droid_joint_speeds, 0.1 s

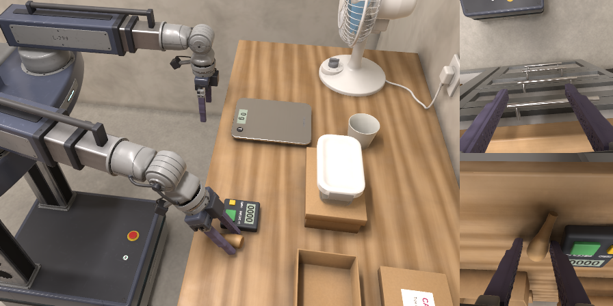R joints 13 42 55 5 -58 -9, 660 -291 919, 53 -4 -85, 9 100 0, 38. L joints 0 9 56 0 -90 0, 515 170 883, 0 0 -100, 0 100 0, 80. Torso joints 632. Camera 722 -734 1690, -10 67 -74, 99 14 0

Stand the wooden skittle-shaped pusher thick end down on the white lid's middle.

[0.00, 0.000, 0.000, 0.00, 0.00, 0.00, 0.56, 0.00, 0.000, 0.000, 0.00, 0.00, 0.00, 0.00, 0.000]
